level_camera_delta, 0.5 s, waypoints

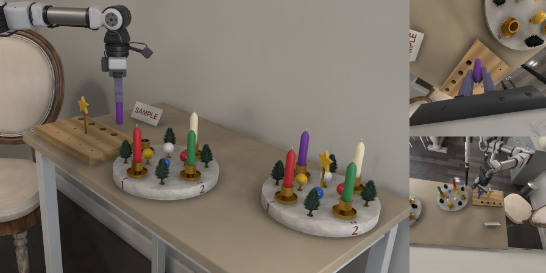R -229 415 1327, 1 100 0, 16 0 -99, 20. Base. Camera 575, 2 37 93, 100 -5 0

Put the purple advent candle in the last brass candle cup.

R577476411499467500480 B500500500
